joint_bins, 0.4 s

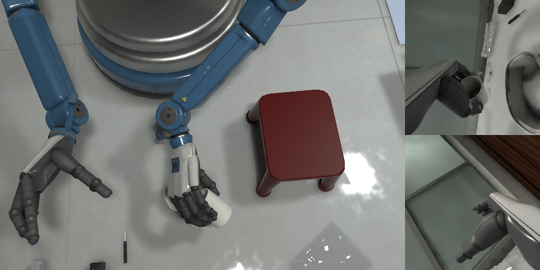R joints -3 17 -22 84 46 39 40, 726 -202 411, 82 57 8, 49 -76 43, 136, tips 21 -16 175, 30 148 177, 6 149 178, -18 150 173, -40 147 146. L joints 20 12 -67 66 -58 -61 59, 710 91 143, 54 58 -61, -84 45 -31, 69, tips 22 -22 177, 30 -113 178, 5 -112 178, -18 -106 173, -39 -108 155. Torso joints 16. Camera 839 87 1155, -32 1 -95, 9 100 -2

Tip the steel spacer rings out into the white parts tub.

128 128 128 128 128 128 128 255 128 128 128 128 128 128 128 128 128 128 128 128 128 128 128 135 135 107 128 120 141 105 101 128 128 128 128 128 128 128 128 128 128 128 128 128 128 128 129
